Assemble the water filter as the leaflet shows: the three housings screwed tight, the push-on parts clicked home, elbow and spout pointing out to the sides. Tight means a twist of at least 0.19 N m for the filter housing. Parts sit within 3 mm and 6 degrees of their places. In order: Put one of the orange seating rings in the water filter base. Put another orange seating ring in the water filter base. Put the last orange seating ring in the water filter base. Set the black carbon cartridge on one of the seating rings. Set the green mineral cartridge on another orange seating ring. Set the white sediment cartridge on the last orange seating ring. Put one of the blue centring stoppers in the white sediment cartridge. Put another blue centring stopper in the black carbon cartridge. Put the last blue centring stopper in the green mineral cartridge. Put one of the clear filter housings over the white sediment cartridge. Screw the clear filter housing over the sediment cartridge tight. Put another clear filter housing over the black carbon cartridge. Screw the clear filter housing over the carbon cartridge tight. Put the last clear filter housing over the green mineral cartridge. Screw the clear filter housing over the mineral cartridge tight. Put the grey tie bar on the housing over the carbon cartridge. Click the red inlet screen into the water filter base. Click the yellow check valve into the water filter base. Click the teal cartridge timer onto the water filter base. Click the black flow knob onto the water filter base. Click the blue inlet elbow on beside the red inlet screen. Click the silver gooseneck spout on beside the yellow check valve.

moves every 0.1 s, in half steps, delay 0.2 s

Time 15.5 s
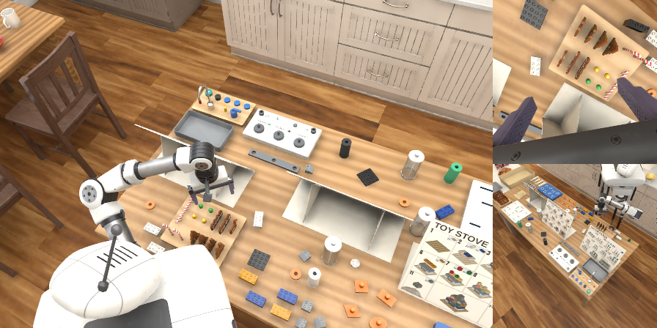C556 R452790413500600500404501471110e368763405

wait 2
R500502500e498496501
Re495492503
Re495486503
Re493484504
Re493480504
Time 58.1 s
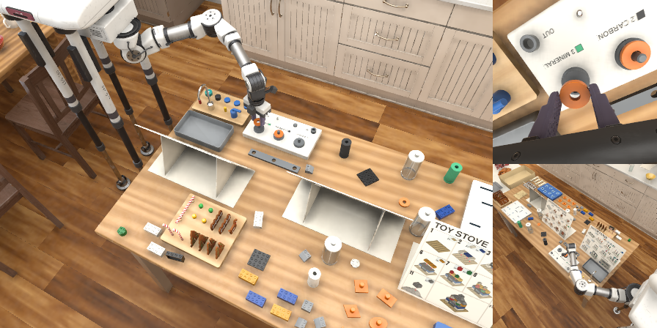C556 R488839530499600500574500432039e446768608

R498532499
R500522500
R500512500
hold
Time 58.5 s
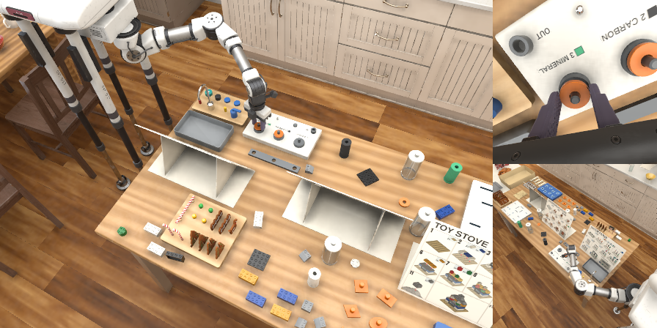C556 R488845530499600500574500432039e447771608

R500502500
hold
R500502500500500500516
hold
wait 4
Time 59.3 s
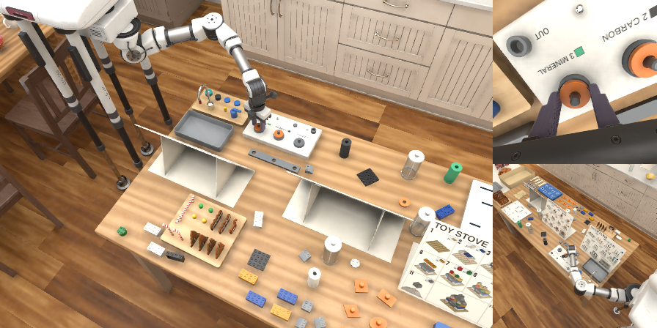C556 R488845530500600500574500432039e447771608

hold
hold
R500480500
R499460498501504498503
R494440492504520495500
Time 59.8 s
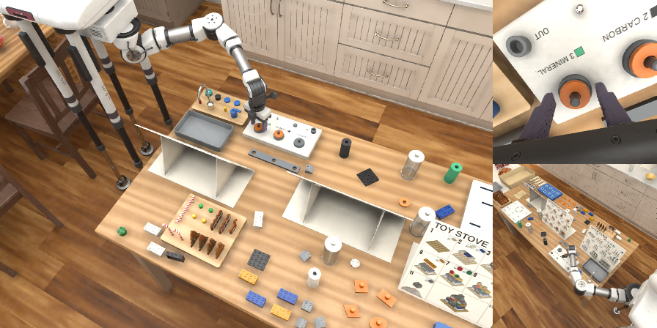C556 R488845530500600500574500432055e447771608

R486428483509540492500
R474424467510554486500
R462428453509562484500
R455434442508566481500
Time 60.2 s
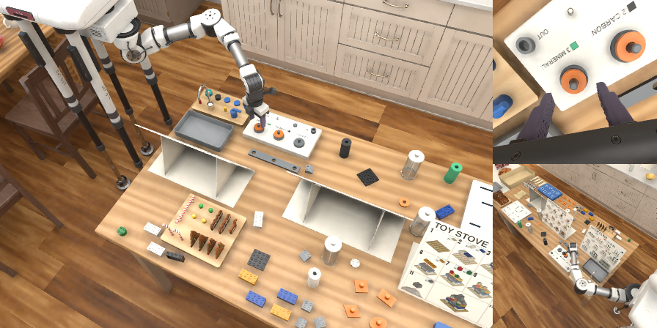C556 R487833527504600503560500420058e446762606

R452440437506566481500
R451448433504564480500
R451458433501560482500
R459472444500548485500
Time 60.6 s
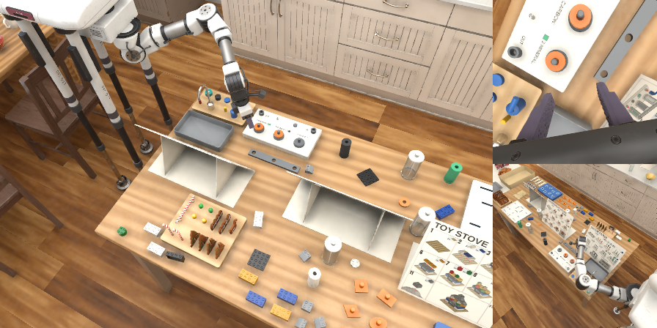C556 R477819515520598503517499401058e444754600

R469484457499534489500
R484494478499518496500
R494498492
hold
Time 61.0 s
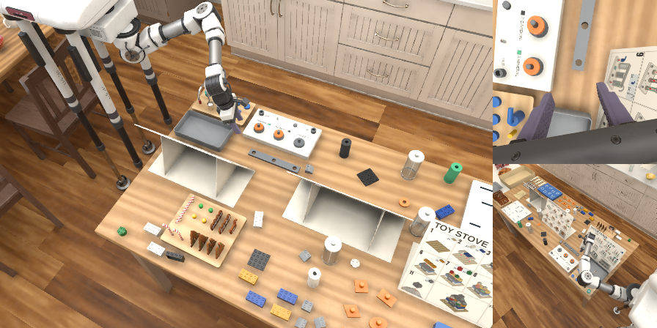C556 R470814505529596496487500401058e443751597

R500500500500500500500
hold
B501502500
R500500500 B502505499
B504508498
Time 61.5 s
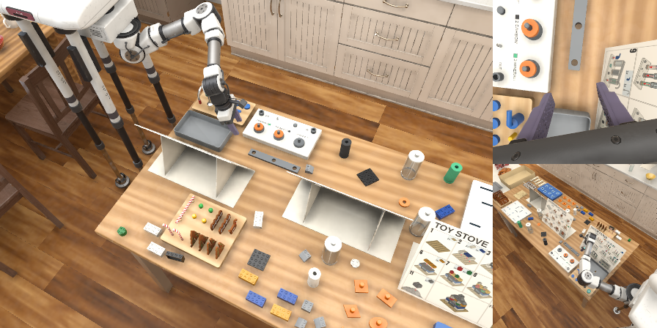C556 R469814504529596495484500401058e443751597

B505512498
B507515498
B508519497
B510522496
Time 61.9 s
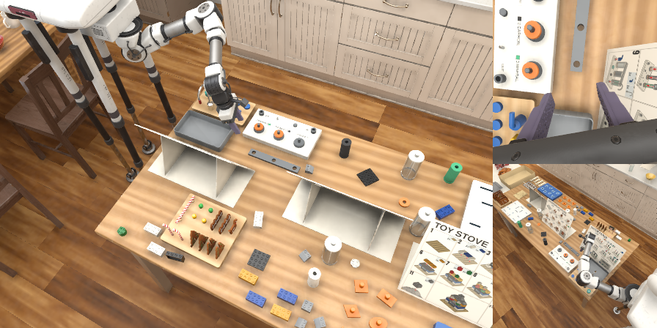C556 R471814506529596495484500401058e446751598

B511525496
B513528496
B514531495
B515533495
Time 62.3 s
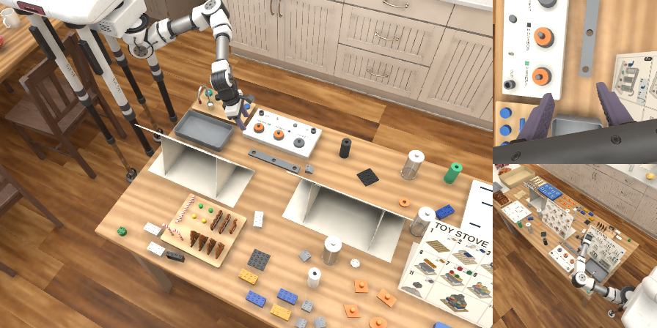C556 R478814511529596495483500401058e455751605

B516536494
B517538494
B518540493
B519542494
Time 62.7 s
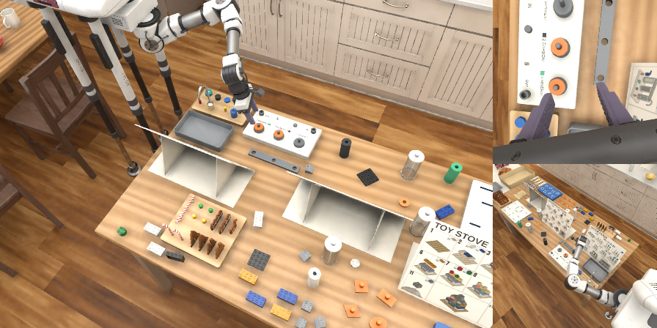C556 R487814517529596494482500402058e463751611

B520543493
B520544493
B520546493
B521547493
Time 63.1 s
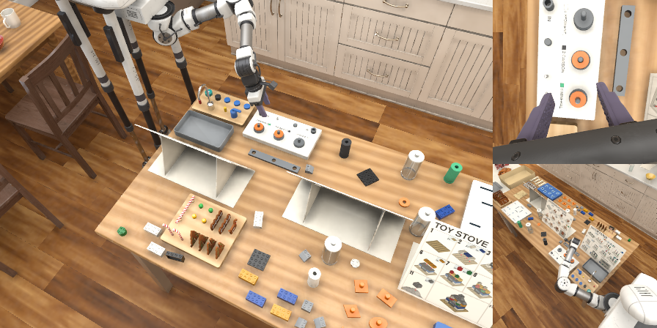C556 R499814526529596494480500402058e478751620

B521547492
B521547492
B521547492
B522547493
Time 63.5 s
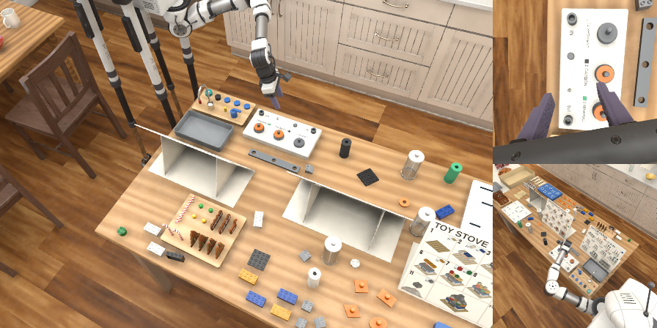C556 R513814536529596493478499403058e493751630

B521546493
B521546493
B520545493
B520543493
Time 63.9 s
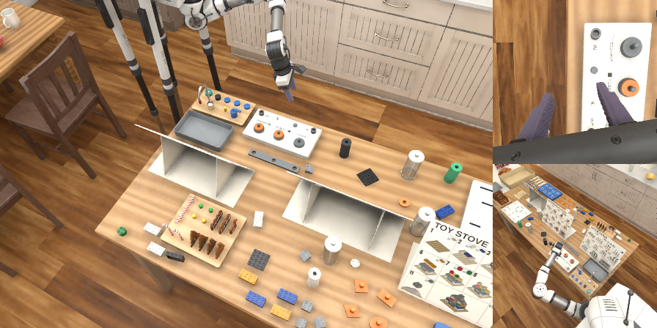C556 R529814546528596492475500403058e514751642

B519541493
B518540493
B517538494
B516536495
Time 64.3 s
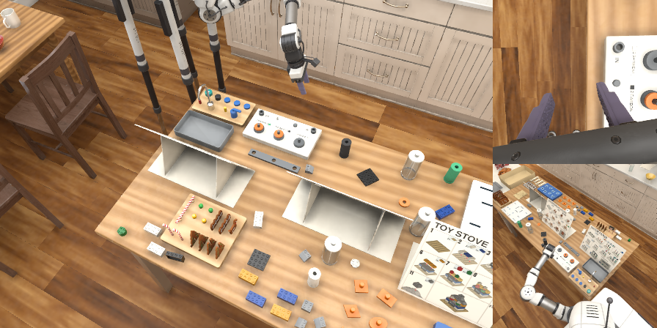C556 R543814554528596492473500404058e529751650

B515533495
B513530495
B512527495
B511525496
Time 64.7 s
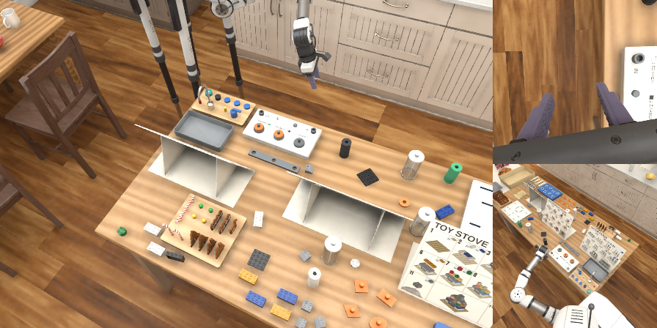C556 R554814561528596491472499404058e541751657

B510522497
B508519497
B507515497
B505511498
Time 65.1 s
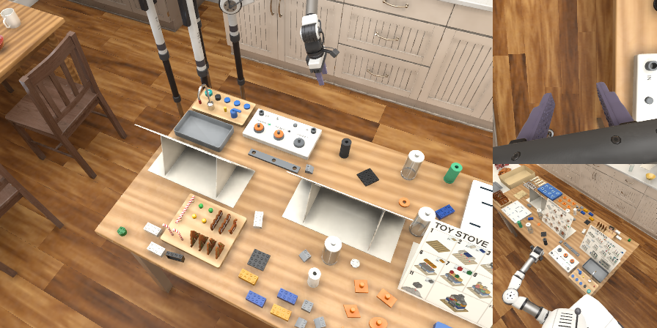C556 R560814565528596491471499404058e547751660

B503508499
B502505500
B502502499
B506501497
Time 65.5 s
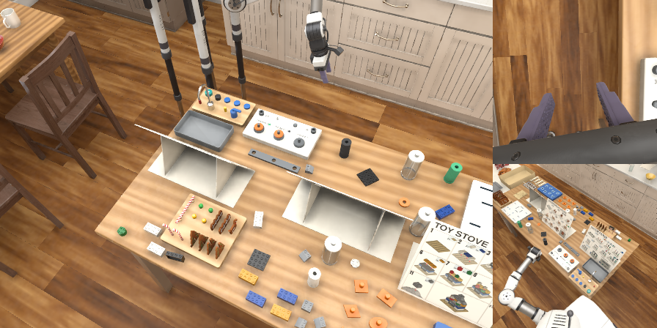C556 R564814567528596491470500405058e552751663

B513503494
B521507491
B529509488
B536511485
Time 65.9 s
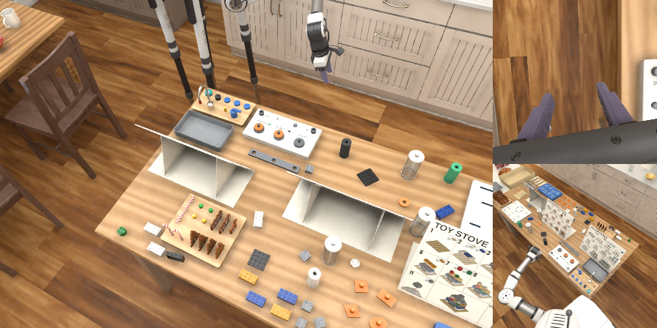C556 R566813565528595490469500405058e556751659

B542512481
B548514479
B554515476
B559517475
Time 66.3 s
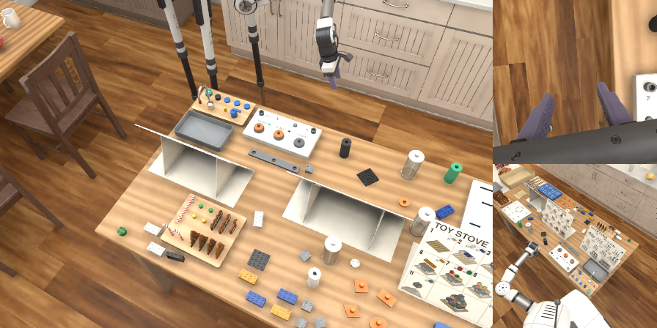C556 R575814553528596489465500406058e570751647

B563518472
B566519471
B569519469
B571519469
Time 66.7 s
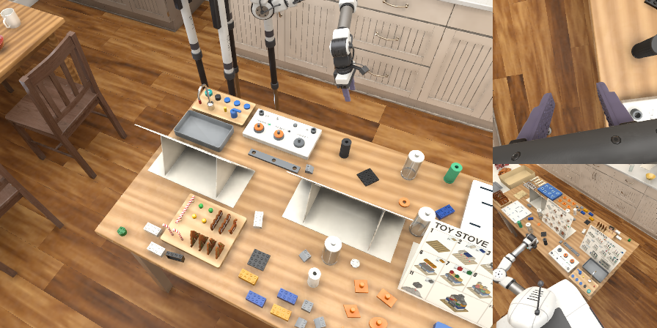C556 R586814537527596487459500409058e585751633

B572520468
B573520468
B572520469
B571520469
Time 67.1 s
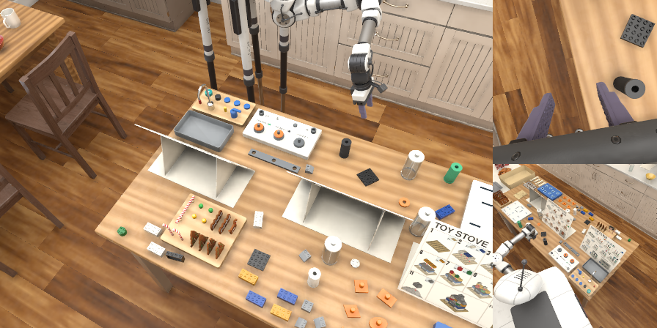C556 R598814513525596485451500413058e606751608

B568519470
B566518471
B562517473
B558517475
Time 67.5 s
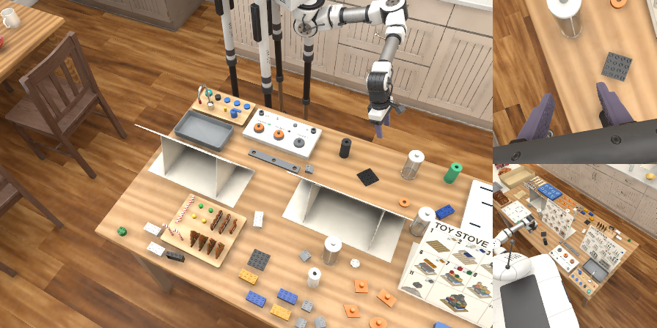C556 R609814487524596483443500418058e626751582

B552515477
B547514479
B541512482
B534510485
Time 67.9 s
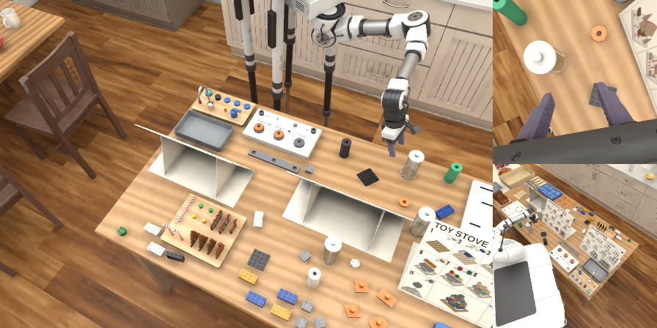C556 R617814464522596481437500423058e642751555

B527508488
B519506491
B512504495
hold
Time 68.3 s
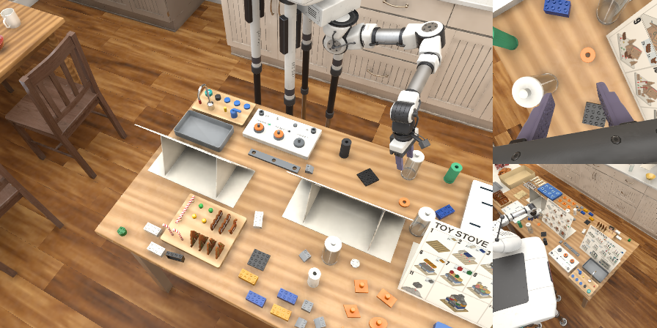C556 R620814452522596480434500425058e648751545

hold
hold
hold
hold
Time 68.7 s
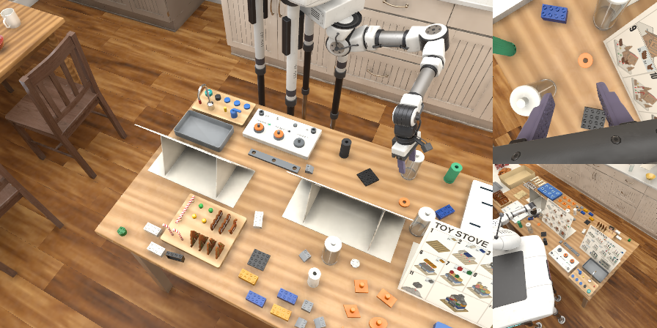C556 R621814450522596480433500426058e649751542

hold
hold
R504508487
R511522470500502500500
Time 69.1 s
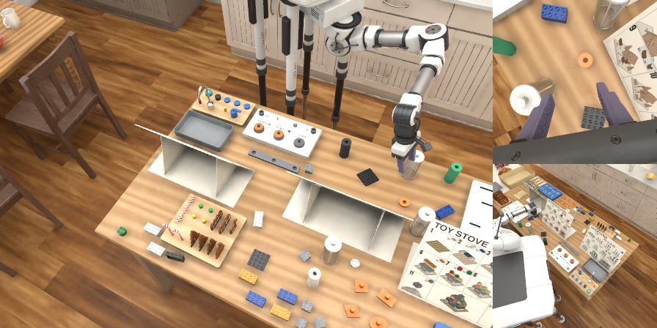C556 R621814450522596480433500426058e649751542

R516552455
R520578448500502500500
R520594448500502500500
R518596453500504500500
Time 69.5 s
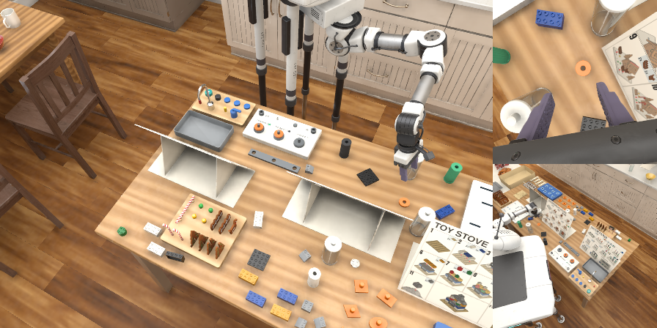C556 R624823442521596480432500426058e648757536

R512582468
R505562485
R501534496
hold
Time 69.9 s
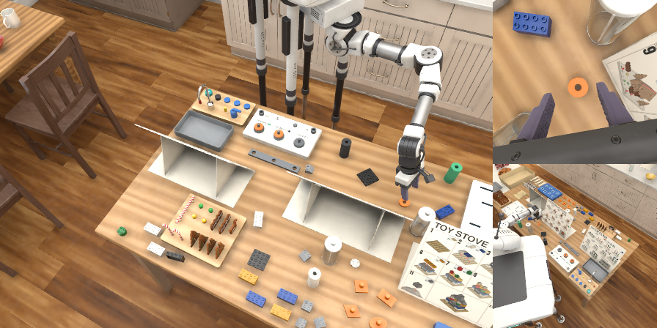C556 R626840435521596480431500428058e646767530

hold
hold
R502520501
R499542502
R499556502
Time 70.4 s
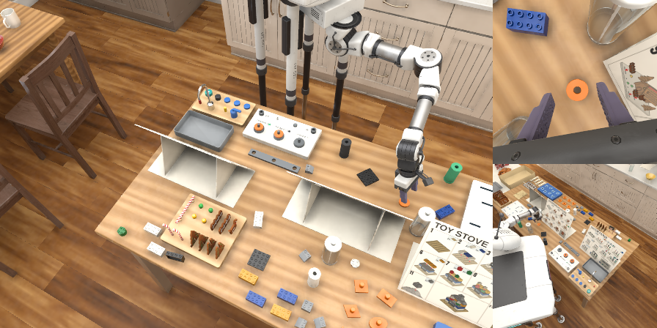C556 R626842435521596480431500428058e646768530

R499554502
R500546500
R500534500
R500516500
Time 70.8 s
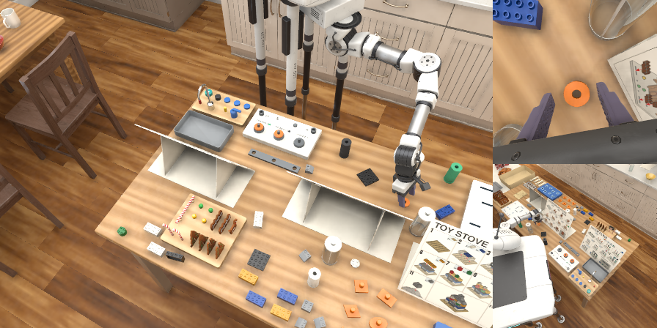C556 R626851435521596480431500428058e646773529

hold
hold
R500500500
R500500500500500500460
